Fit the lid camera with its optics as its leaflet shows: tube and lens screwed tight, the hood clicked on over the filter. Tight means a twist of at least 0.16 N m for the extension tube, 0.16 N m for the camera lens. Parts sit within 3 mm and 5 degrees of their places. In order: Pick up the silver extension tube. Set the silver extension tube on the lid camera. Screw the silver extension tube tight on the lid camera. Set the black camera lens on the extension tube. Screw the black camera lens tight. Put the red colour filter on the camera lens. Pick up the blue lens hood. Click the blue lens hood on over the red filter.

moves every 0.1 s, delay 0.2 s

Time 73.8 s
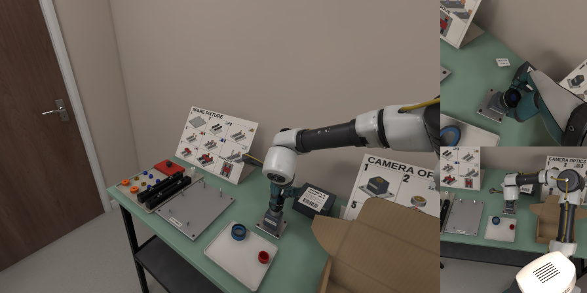C527 R555612373500600500576500565038t515519624i525573625m506572625r490541557l478541552e574516309

R500498499500559500500
R500498499500559500500t504526493r500502499
R500498499500559500500
R500498499500559500500
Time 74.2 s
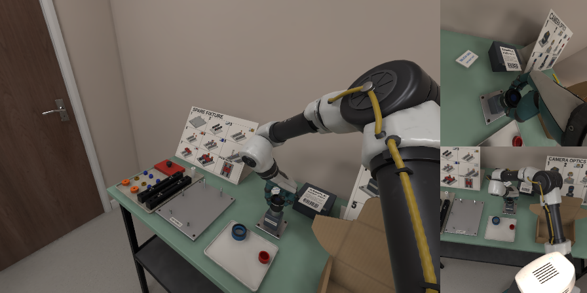C527 R555612373500600500600500490038t514519624i525572625m506573625r490542556l478542551e558520318

R500498499500558500500
R501498499500558501500
R501498499500560501500
R501498499501559501500
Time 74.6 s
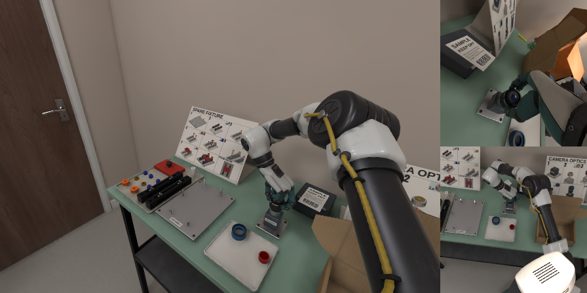C527 R554613373501600500562499421038t515520624i525573625m506573625r490543556l478542551e556533325

R501498499501560500500
R502498498501560500500
R502498498500560501500
R502498498501560501500
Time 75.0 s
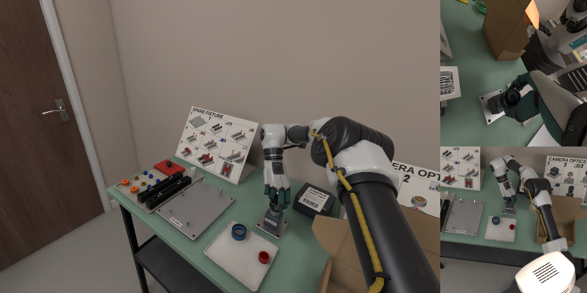C527 R554613373501600500486500401038t515520624i525573625m506573625r490543556l478542551e565540325

R502498498501560501500
R502498498501558500500t503520496i498488498m500490497
R501498498500548501500t501507499i499496499m500497499
R500498498501536501500t500499500i500501500m500501500
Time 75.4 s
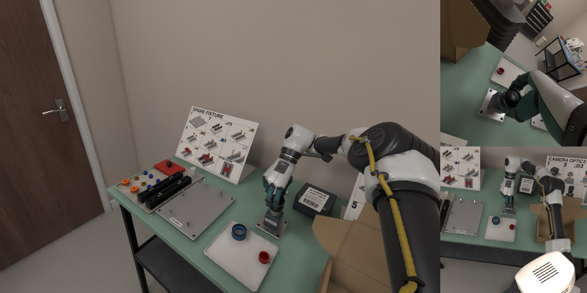C527 R555613373501600500418500442038t515520624i525573625m506573625r490543556l478542551e584539316

R500498498501519500500t501497500i500503500m500503500
R500498498501504500500t501495500i500504500m500504500
R500498498501488500500t501495500i500505500m500505500r500498504l500498503
R499498498501475500500t500497500i499503500m500503500l500499503
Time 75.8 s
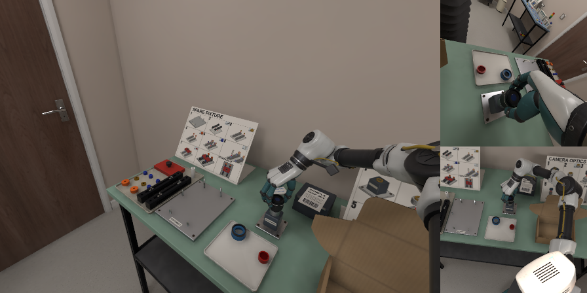C527 R554612373500600499402500481044t515517624i525576626m506576626r490543556l478542551e593541309

R499498498500460500500m500501500r500498507l501498505
R499498499500449500500t500501500i499500500r500500504l501499503
R498499499500443500500r500500504l501498503
R498499498500441500500l501499503
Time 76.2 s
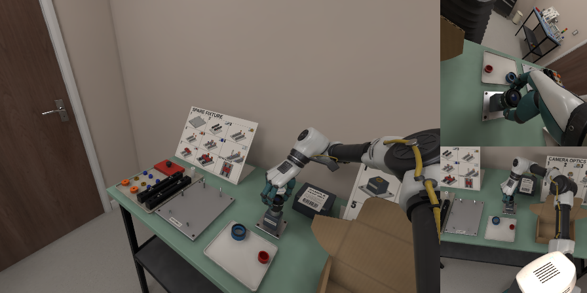C527 R555612373500600500417500444051t515514624i524580626m506580626r490541562l478540555e579539319

R499498497500440499500r500500502
R500498497500440499500r500500502l500500502
R500498498500441499500
R501498498500441499500r500499501
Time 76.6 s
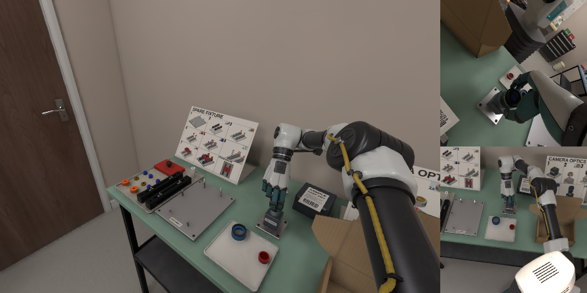C527 R554612373500600501483500401050t515515624i523580626m506580626r490541565l479539558e563539325

R501497498500441499500
R501497498500440499500
R501497498500441499500
R500497499500441500500
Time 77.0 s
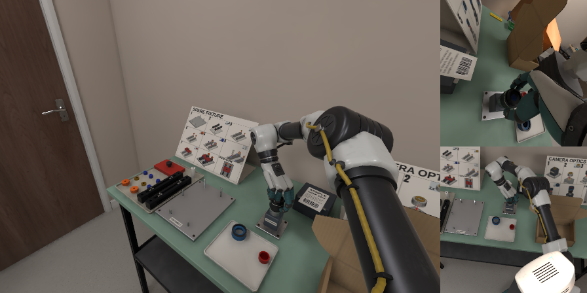C527 R555613373500600500560500420050t515515624i523580626m506580626r490540566l479539559e556530323

R500498499500441500500
R500498499501441500500
R500498498501441500500
R499498498500441500500
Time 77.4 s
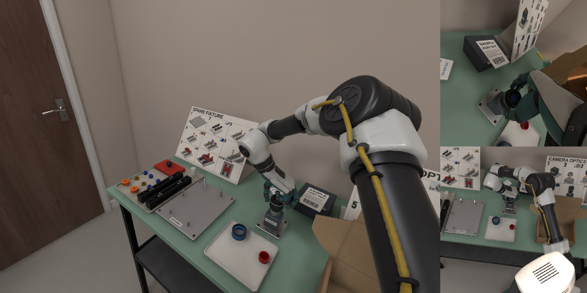C527 R555613373500600500599500488050t515515624i523580626m506580626r490540566l479539559e561518316

R499498498500441500500
R499498499500443500500t500506500i500494500m500494500
R500498499501452500500t500503500i500498500m500498500
R500498499501465500500t501511499i500495499m500495499r500501498l500501499
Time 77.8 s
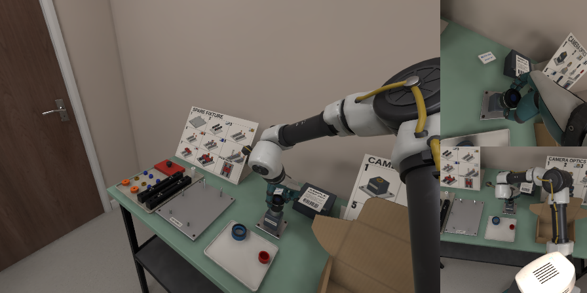C527 R555612373500600499576501564050t515515624i523579626m506579626r490540566l479539559e581518307

R499499499501481500500t500499500i500494500m500495500r500501500l500500501
R499499499501496499500i500498500l500500501
R499498499500512499500t499505500i500498500m500499500r500500501
R498498499500525500500t500518497i499494499m500496498r500500498l501501498
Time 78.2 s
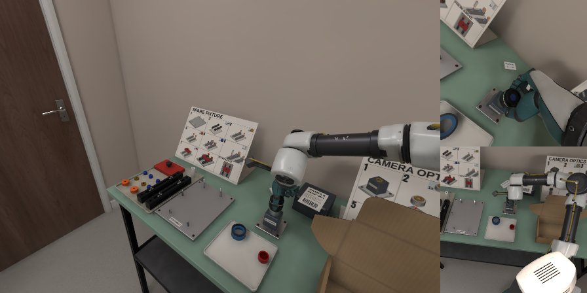C527 R554612373499600500543500590042t516517624i524575626m506574625r490541566l478539559e595528301

R498498499500540500500t502526494i499489498m500491497r500500497
R499498500500552500500t504526493i499488497m500489496r500500497l501500497
R500498500500559500500t505526493i499485497m500487496r500500497l500500497
R500498500500559500500t505526493r500500497
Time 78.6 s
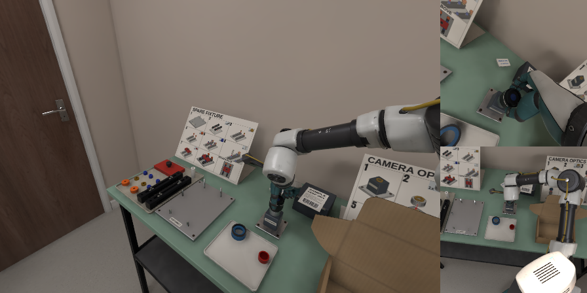C527 R555612373500600500575500566039t514520624i524575626m506573625r490541564l479540558e574516309

R501498500500560500500i498486497r500500497l500500498
R500498500500560500500r500500497l501501498
R500498500500559500500
R501498500500560500500t506527493r500501497l500501498
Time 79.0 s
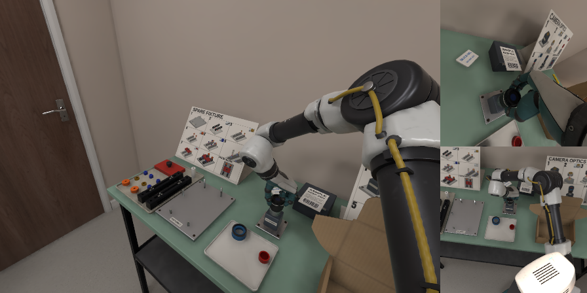C527 R555612373500600500600500492038t514520624i524573625m506572625r490541560l479540555e559520319

R501498500500560500500
R501498499500560500500
R502498499500560500500r499501499l500501498
R502498499501560500500
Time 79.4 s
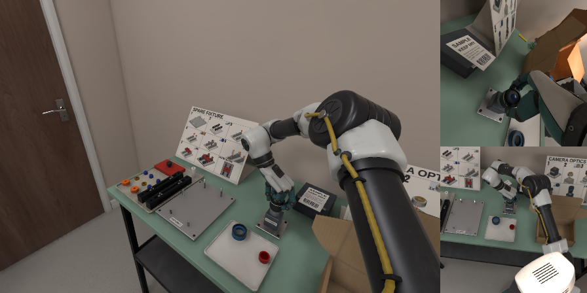C527 R554612373501600500563499422038t514520624i524574625m506573625r490541557l479541552e557532325

R502498499501560500500
R502498498501560501500
R502498498500561501500t506527493r500501499
R502498498500560501500
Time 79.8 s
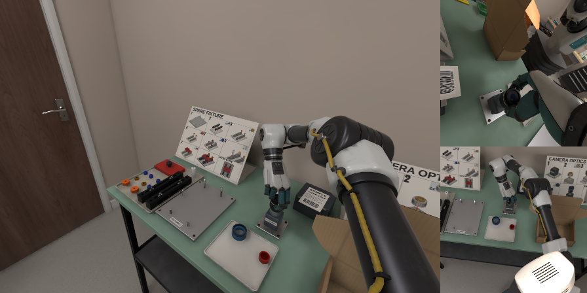C527 R554613373501600500486500401038t515520624i524574625m506572625r490542556l478542551e566540325

R502498497500560501500
R503498497501559501500t505521495i498489498m500491497
R502498496500549501500t501507499i499496499m500497499
R501498496500536501500t500499500i500501500m500501500
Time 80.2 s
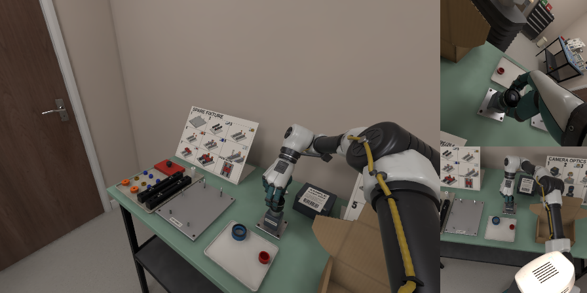C527 R554613373501600500418501442038t515520624i524574625m506573625r490543556l478542550e585539315

R500498497500520501500t501496500i501503500m500502500
R499498498500508501500t502495500i500505500m500504500
Rt501495500m500505500r500498504l501498502
R499498498t500497500i500502500r500499504l501498505
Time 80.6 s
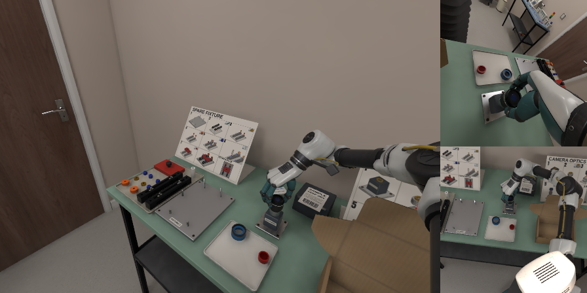C527 R554612373500600500402500481044t515517624i524577626m506576625r490543556l478542550e594542309

R500498498501500500500t500499500m501501500r500498507l500499504
Rt500501500i500499500l500499506
Rm500499500r500501503
Rr500500502
